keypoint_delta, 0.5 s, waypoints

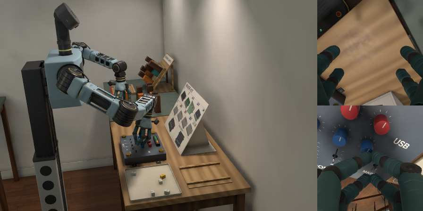R -131 821 1731, -26 94 -21, 63 0 -78, 0, tips 18 -4 130, 19 7 132, -19 6 131, -19 -6 131. L -253 746 2150, 0 100 0, 44 0 90, 80, tips 19 48 131, 19 -48 131, -19 -47 131, -19 47 131. Base. Camera 902, -2 34 94, 100 4 0

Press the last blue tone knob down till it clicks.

R501503499499500499499500499t501506496i500484491m500485492r500514492 L501500500501500504497500495t500500500i500500500m500500500r500500500 B500500500
